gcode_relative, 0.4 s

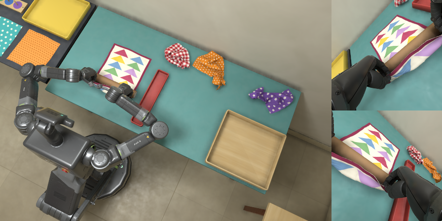R 457 -105 83, -16 0 -99, 99 -1 -16, 0, tips 16 54 118, 20 58 125, 3 56 124, -12 54 122, -27 55 109. L 455 110 82, -17 2 -99, -98 8 17, 0, tips 16 -44 122, 21 -56 125, 4 -55 124, -12 -52 122, -28 -54 109. Base. Camera 71 -559 1626, 25 11 -96, 43 -90 1

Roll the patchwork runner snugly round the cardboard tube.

T1 G91 G1 X12.9 Y-0.2 Z4.1 A-0.2 B2.9 C0.1 S0.0
T2 G91 G1 X11.9 Y0.2 Z3.8 A0.2 B2.4 C0.0 S0.0
